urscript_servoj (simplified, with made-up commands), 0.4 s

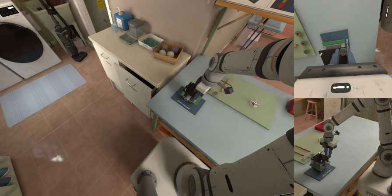R joints -32 9 122 0 49 126, 404 215 131, 0 0 -100, -100 8 0, 23. Torso joints 489. Base. Camera -27 197 626, 38 37 -85, 69 -72 0
servoj([-0.5581, 0.1618, 2.1240, -0.0010, 0.8579, 2.2059])
rq_move(201)
set_torso([0.489])
set_base([0.000, 0.000, 0.0000])

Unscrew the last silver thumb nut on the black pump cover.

servoj([-0.5590, 0.1613, 2.1249, -0.0033, 0.8560, 1.2331])
rq_move(209)
set_base([0.000, 0.000, 0.0001])
